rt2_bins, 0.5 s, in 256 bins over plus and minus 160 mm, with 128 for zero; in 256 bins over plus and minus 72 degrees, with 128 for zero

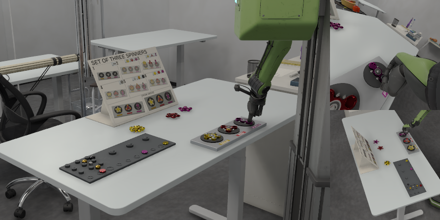R -35 -661 31, 13 -4 -99, -30 -95 0, 0, tips 17 36 107, 19 53 108, 7 43 74, -10 40 66. Camera 283 1114 668, 2 -95 -32, -100 -2 0

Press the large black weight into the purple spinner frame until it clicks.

0 131 127 117 129 127 129 255 129 131 128 128 128 128 128 128 128 128 128 128
